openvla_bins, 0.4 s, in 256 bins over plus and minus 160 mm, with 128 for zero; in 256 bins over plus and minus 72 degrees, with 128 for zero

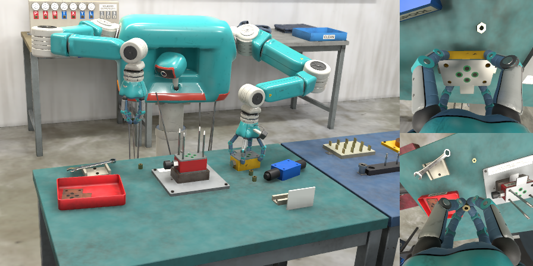R -206 -42 1604, -6 94 34, 79 25 -56, 7, tips 0 -10 123, 11 0 123, 0 11 123, -12 0 123. L 158 78 1789, -6 94 34, -29 31 -91, 80, tips 0 48 123, 47 0 123, 0 -45 123, -45 0 123. Base. Camera 707, 5 -94 -34

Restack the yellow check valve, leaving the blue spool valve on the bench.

128 128 128 128 128 128 0 128 128 128 128 128 128 128 128 128 128 128 128 128 130 129 127 137 131 187 128 134 128 140 128 129 128 116 129 116 128 129 128 128 128
